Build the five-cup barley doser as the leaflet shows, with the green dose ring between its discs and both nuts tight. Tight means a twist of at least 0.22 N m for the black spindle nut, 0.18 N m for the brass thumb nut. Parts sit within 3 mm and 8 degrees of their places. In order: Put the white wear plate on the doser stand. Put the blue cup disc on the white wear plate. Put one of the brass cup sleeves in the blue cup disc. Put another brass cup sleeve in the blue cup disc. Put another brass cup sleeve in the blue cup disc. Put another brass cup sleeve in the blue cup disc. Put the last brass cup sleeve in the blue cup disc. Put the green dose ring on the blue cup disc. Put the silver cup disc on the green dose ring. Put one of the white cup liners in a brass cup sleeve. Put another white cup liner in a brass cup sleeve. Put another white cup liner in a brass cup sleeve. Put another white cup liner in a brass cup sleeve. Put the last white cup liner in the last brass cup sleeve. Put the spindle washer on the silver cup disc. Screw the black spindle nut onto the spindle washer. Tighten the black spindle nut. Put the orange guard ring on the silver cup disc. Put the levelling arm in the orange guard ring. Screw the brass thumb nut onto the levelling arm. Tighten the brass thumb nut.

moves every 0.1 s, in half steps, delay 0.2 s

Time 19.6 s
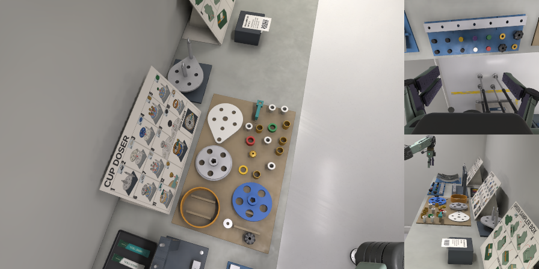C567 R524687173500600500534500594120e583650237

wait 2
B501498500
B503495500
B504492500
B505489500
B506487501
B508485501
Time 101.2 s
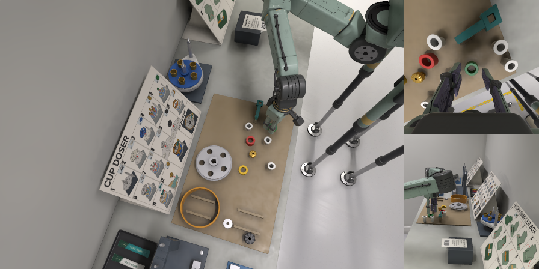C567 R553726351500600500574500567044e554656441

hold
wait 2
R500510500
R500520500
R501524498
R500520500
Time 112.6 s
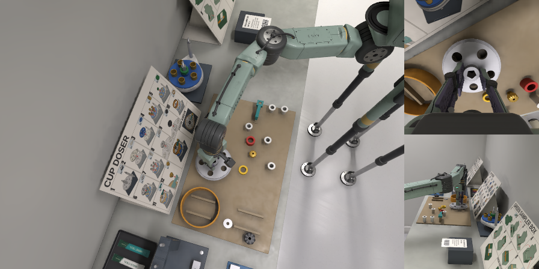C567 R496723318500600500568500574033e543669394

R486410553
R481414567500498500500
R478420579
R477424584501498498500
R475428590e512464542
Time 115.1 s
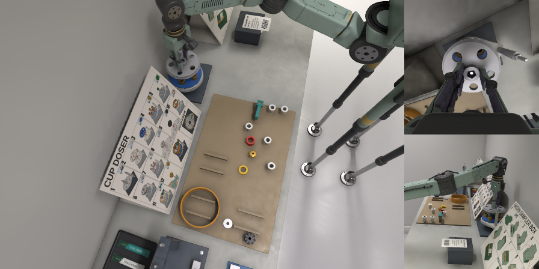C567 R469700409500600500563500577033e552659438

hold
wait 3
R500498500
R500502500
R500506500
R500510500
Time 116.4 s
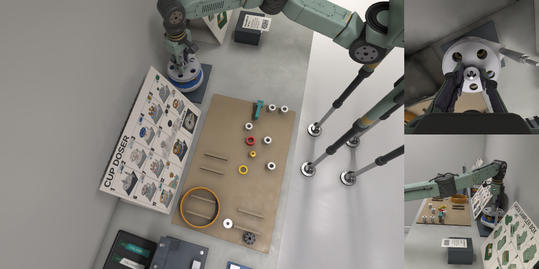C567 R469704408500600500563500577033e552661440

hold
hold
R500502500500500500510
R500502500500500500507
hold
hold
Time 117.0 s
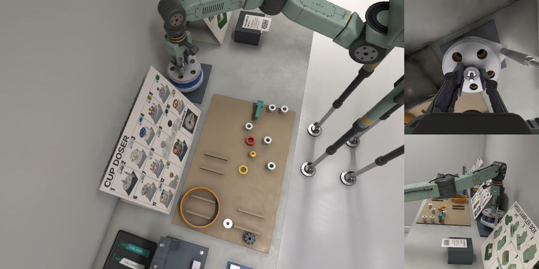C567 R469706408500600500563500577037e552663440

hold
hold
R501482498
R505466496
R521460480500496500500
R541470460500492500497e515476517
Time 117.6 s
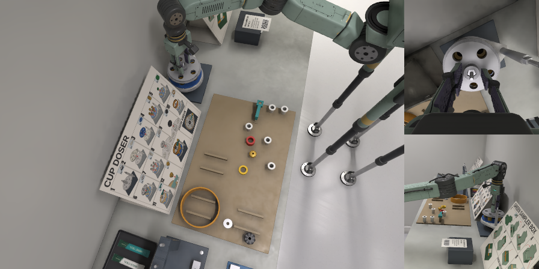C567 R470703408500600500563500577040e552661440

R562486441500484500500e520484531
R579502426500476500500e519494532
R587516419499472497500e514504526
R588524417499470497500e508506517
R587530419499470497500e502510511
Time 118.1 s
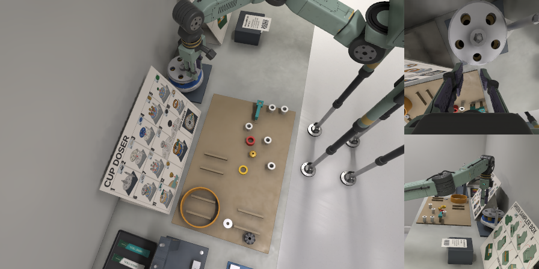C567 R487700392499600500549500587037e556658447

R587534419499470497500e498512503
R584536419498472499500e493514496
R585540417498472499500e489516488
R584540419499472497500e485516483
R583542421499472497500e481518475
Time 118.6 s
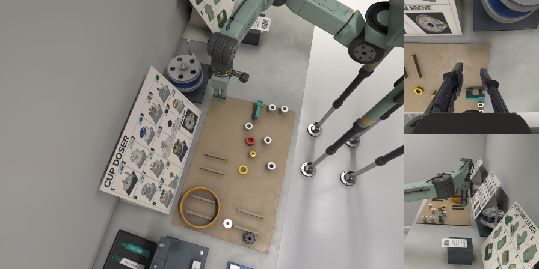C567 R510709370499600501524500597037e556661447

R577542426498476499500e480518472
R567540437498480499500e481518470
R546532457498488499500e487512479
R528524473
R512512489
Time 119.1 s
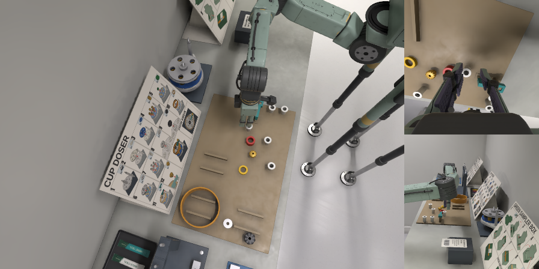C567 R528719353499600501505499600037e552664441

hold
hold
R500500500
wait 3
R500510500
R500520500
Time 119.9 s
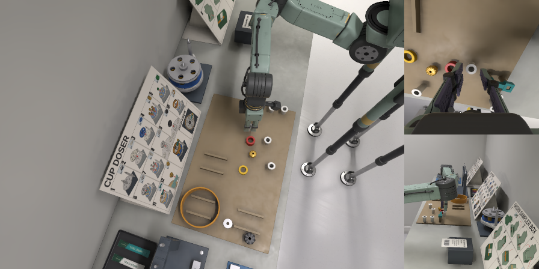C567 R530721351500600500505500600037e551665439

R500522500
R498518499
R500510500
R500504500
hold
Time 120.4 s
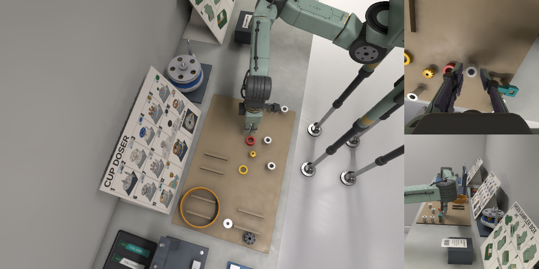C567 R530726351500600500505500600037e550668439

R500500500500500500480
hold
hold
hold
hold
hold
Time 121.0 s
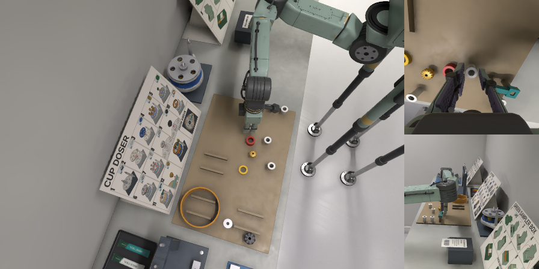C567 R530726351500600500505500600026e550668439

hold
hold
R498482503
R492464509
R472448527
R451442547501498498500e516478523
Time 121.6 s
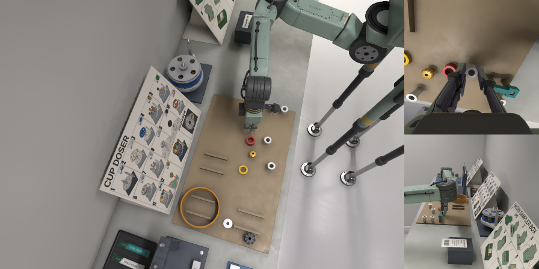C567 R530723352500600500505500600025e551666440

R435440564e520476528
R426444573500498500500e520480528
R419448580e520484528
R419454583502498501500e515486520
R417456584e511488512
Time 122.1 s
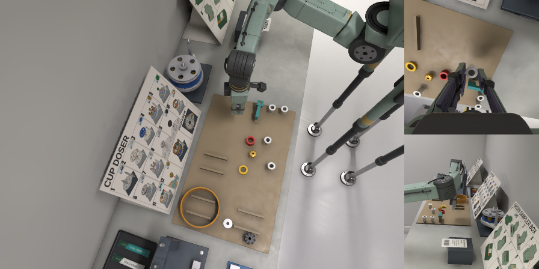C567 R514708367501600499503501600025e556661447

R418460582501498503500e505488503
R418468582e503492499
R416472585502498501500e497492491
R420482579502498501500e493496486
R431494567e492498483
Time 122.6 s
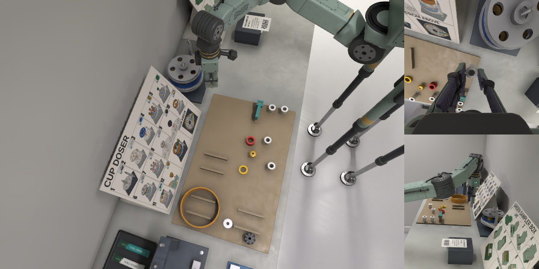C567 R492697390501600499501501600025e557659448

R453510545
R474520524
R490516508
hold
hold
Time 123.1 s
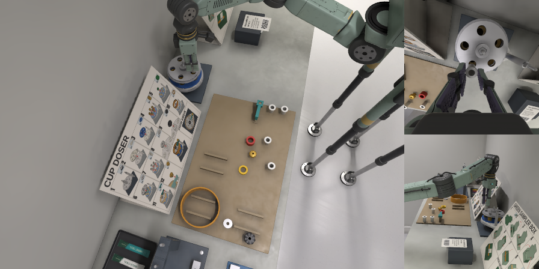C567 R479698403500600500501500600025e555660445

hold
hold
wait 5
R500502500502500501500
R500504500
R500508500
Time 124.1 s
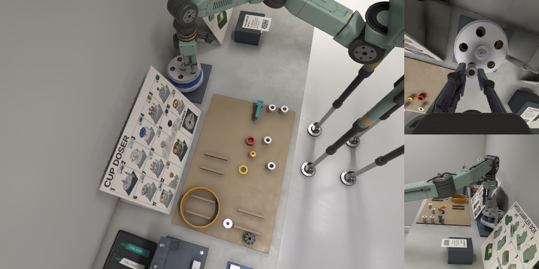C567 R479698403500600500501500600025e555660445

R500510500
R500512500
R500512500
R501512498
R500510500
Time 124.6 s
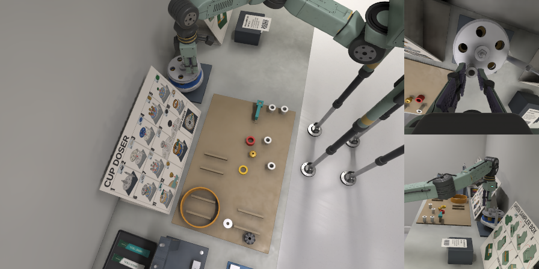C567 R479701403499600501501499600025e555662446

R500510500
R500512500
R500512500
R500510500
R500510500
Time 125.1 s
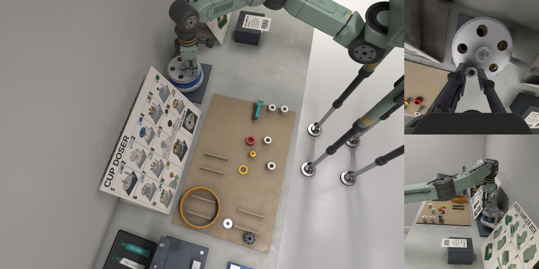C567 R479704403499600501501499600025e555663447

R500512500
R500512500
R500508500
hold
hold
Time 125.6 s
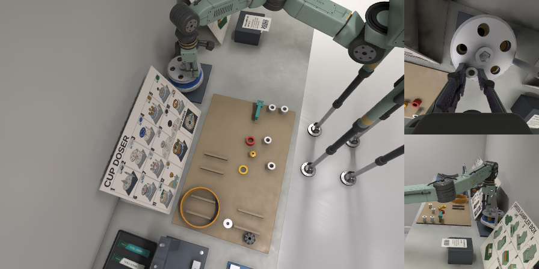C567 R479707402499600501501499600025e555665447

R500502500500500500510
R500502500500500500507
hold
hold
hold
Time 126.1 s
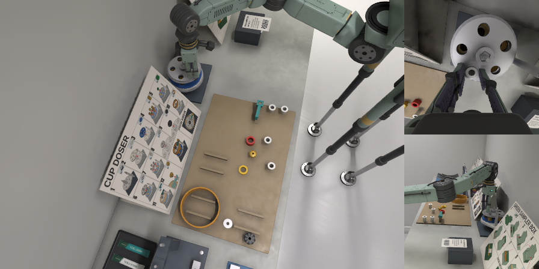C567 R479707402499600500501500600032e555665447

hold
R499484502
R503468499
R520464492e509474504
R538476483
R565490472500498500500
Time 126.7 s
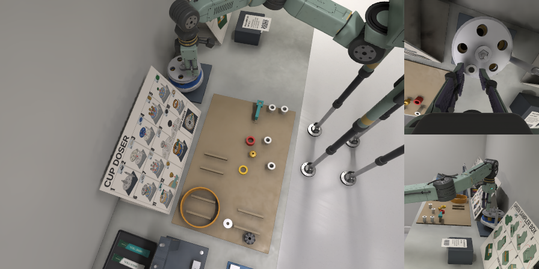C567 R479702402499600500501500600032e555663447

R593504459500494500504
R606516454500494500500e529502543
R609522453498494499500e527500538
R613528451498494496500e522508532
R610530451498494496500e516512526
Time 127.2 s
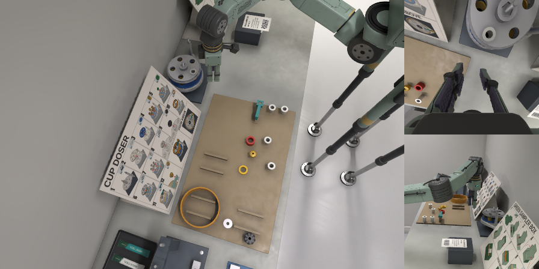C567 R504703392498600501497499600036e563661458

R611534450499492497500e510510517
R609534453499492497500e507510512
R610538451499494497500e501510506
R609540453498494496500e497510498
R600538456498494496500e491510492
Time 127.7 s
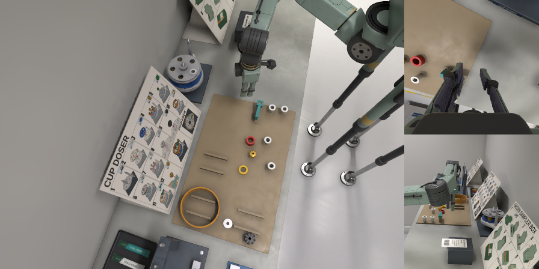C567 R534712379498600501490499600036e566663462

R585534461499496497500e486508488
R562530472e487504487
R537522484
R516512491
R505504496498498499500
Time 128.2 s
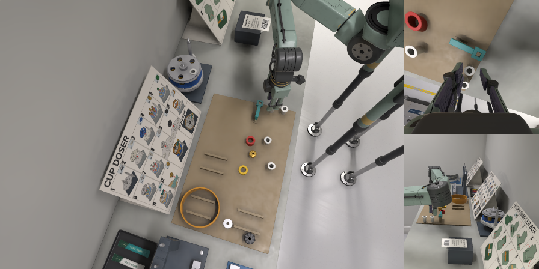C567 R553720371499600501488499599036e564664460

hold
hold
hold
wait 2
R500510500
R500520500
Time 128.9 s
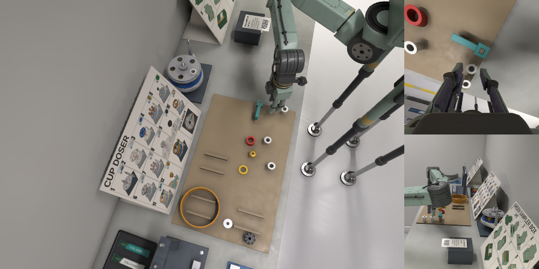C567 R554721370500600500487500599036e563665460

R500522500
R499518502
R500510500
hold
R500500500
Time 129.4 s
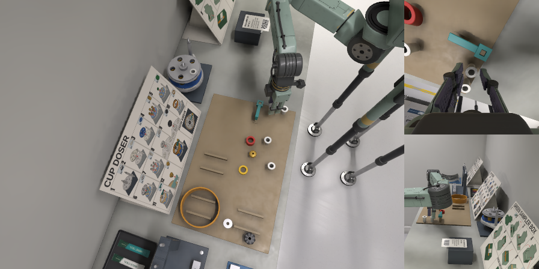C567 R554726370500600500487500599036e563668460

R500500500500500500481
hold
R500500500
hold
hold
hold
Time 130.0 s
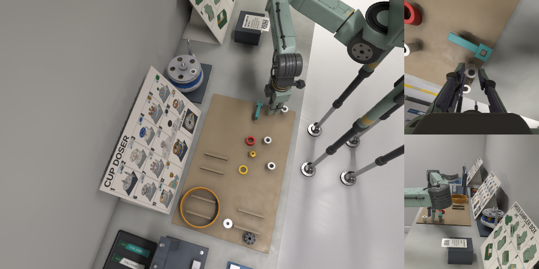C567 R554726370500600500487500599025e563668460

hold
R500500500500500500490
hold
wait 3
R500480500
R497458501
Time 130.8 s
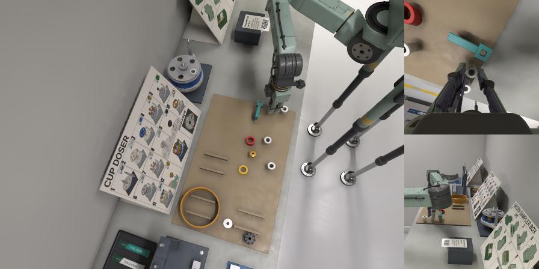C567 R554726370500600500487500599024e563668460

R487432505
R470412509500498500500e509462497
R448408516501494498500e508464496
R427414523501488498500e504472493
R407428531500482500500
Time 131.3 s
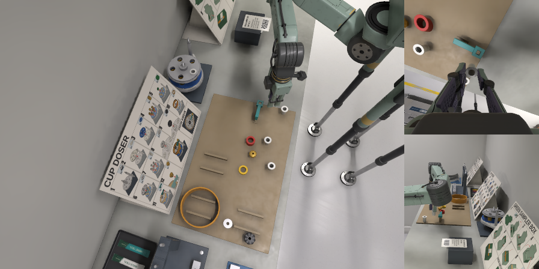C567 R550709371500600500485500599024e565660460

R397446534502480501500e501476488
R390462534502478501500e501466484
R383470537501476503500e492482480
R379482539501476503500e481500475
R379490539501476503500e472508467
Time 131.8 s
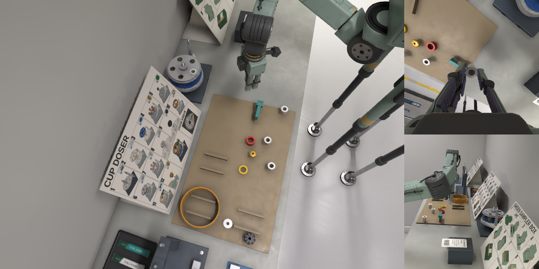C567 R527694379501600500471500596024e565655457

R379496539501474503500e470512463
R382502538501474503500e467512456
R381510540501476503500e465510448
R382516538502478504500e464512439
R393522534502480504500e466510433
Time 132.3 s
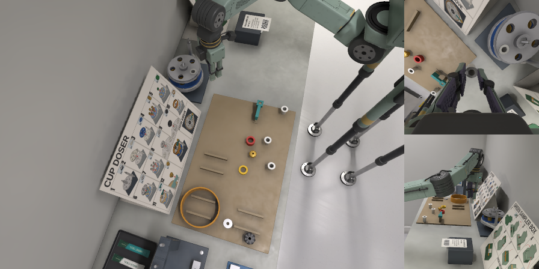C567 R492691390502600499448502585024e555658444

R405526530502484504500
R432526522502490504500
R459524514
R481516507
hold
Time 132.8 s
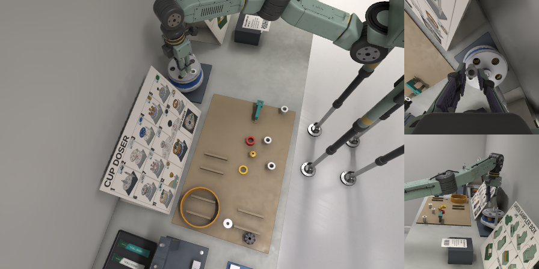C567 R468697397501600499436502577024e548661429

hold
hold
hold
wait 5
R500502500499500502500
R500506500
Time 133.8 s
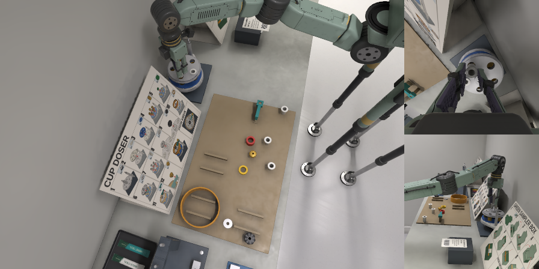C567 R467698398500600500436500577024e548661429

R500508500
R500510500
R500510500
R500512500
R500512500
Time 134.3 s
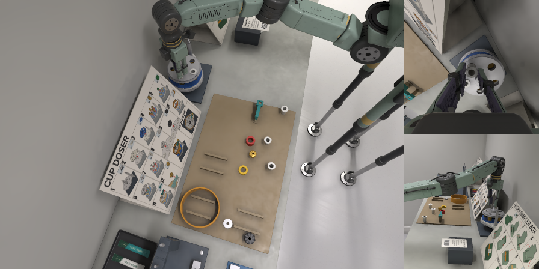C567 R467700398500600499436500577024e548663431

R500510500
R500510500
R500512500
R500512500
R500510500
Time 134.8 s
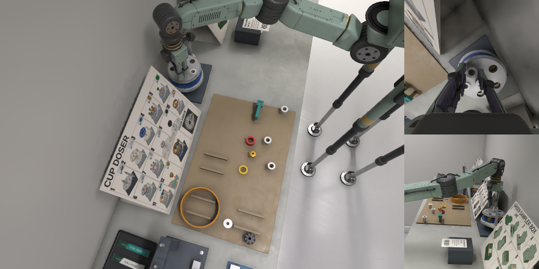C567 R467703398500600499436500577024e548664431

R500510500
R500510500
R500510500
R500508500
hold
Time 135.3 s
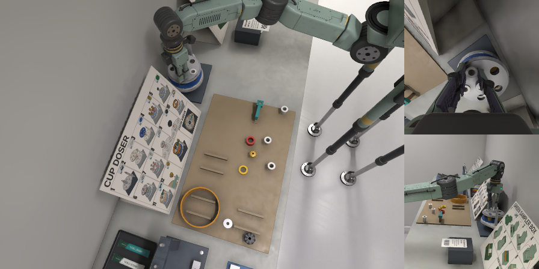C567 R467706398500600499436500577024e548666432

hold
R500502500500500500510
R500502500500500500507
hold
hold
hold
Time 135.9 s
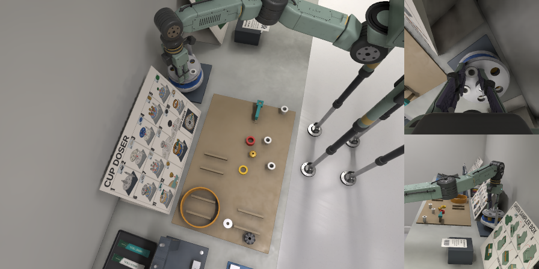C567 R467707398499600499436500577029e548666433

hold
R500482500
R503464499e504474493
R524456492502498501500
R552462484502496501500
R582478476500492500500
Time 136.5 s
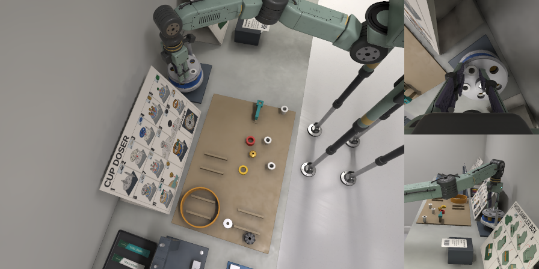C567 R468702398499600500436500577031e549662433

R607494466498488499505e534496574
R620508463498486499500e537498571
R624516463499486497500e542484562
R625522462499484497500e541484554
R622526462499484497500e531496543
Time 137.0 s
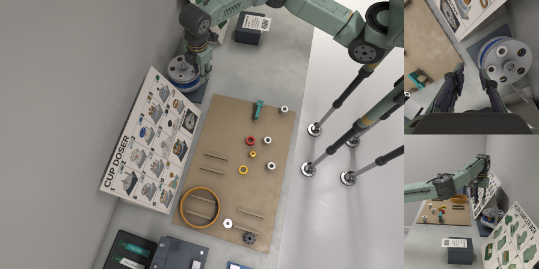C567 R493699390498600500429499570036e559660452

R622530462498484496500e524508536
R621532464499484494500e518510527
R621534464501484496500e512508518
R622536462499484497500e508508513
R620536463499484497500e501510506
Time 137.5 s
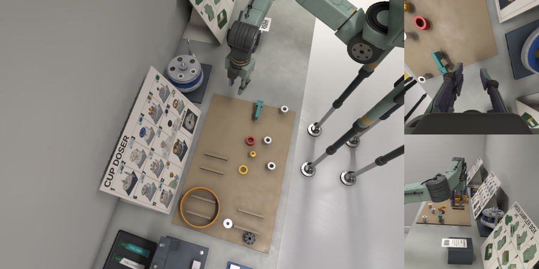C567 R523706381499600500420499560036e565660460

R618538462499484497500e494512501
R610538466499486497500e491504492
R599538468499490497500
R575532476499494497500
R543522486
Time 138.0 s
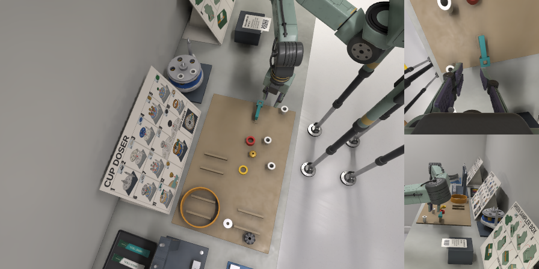C567 R557717371499600501412499548036e564661459

R521512495
R507504497
hold
hold
hold
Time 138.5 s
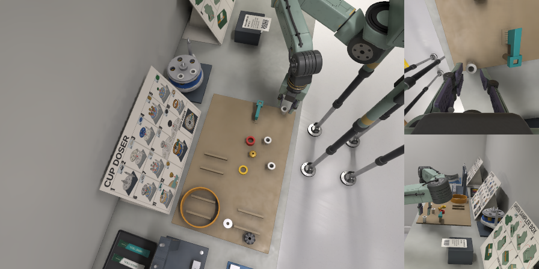C567 R565721368500600500411500546036e563662458

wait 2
R500510500
R500520500
R500522500
R500518500
R500510500
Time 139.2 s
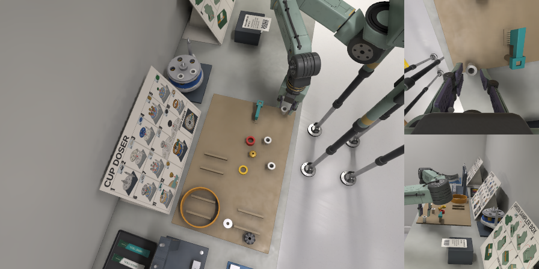C567 R565724368500600500411500546036e562663458

hold
hold
R500500500500500500480
hold
hold
hold
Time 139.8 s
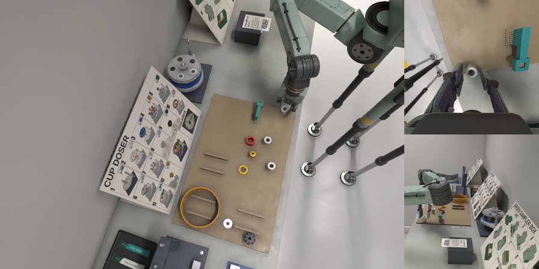C567 R565726368500600500411500546033e562664458

hold
hold
hold
hold
R497482501
R489462505500500500490
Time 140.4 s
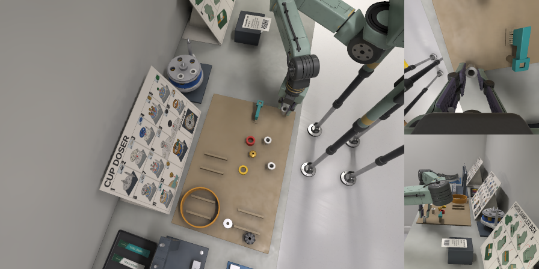C567 R565726368500600500411500546024e562664458

R466446518e520482521
R442438533500498500500e527486528
R421442545e527494528
R406448553e524498526
R400456555e517502518
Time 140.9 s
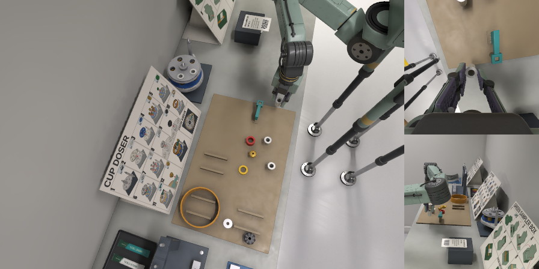C567 R554712374500600500411500546024e567661463

R398462554502498501500e509502511
R394464556e503498502
R394468556e508474498
R392472560501498503500e507464493
R393474558e498478489
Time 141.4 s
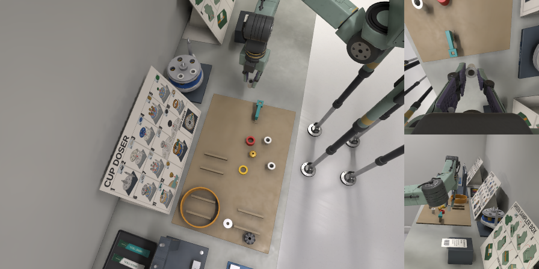C567 R526701389501600500411501545024e570660465

R392478560e485492480
R392484560502498501500e474496470
R389486560e470500465
R393490558e466502460
R401500554e466504458
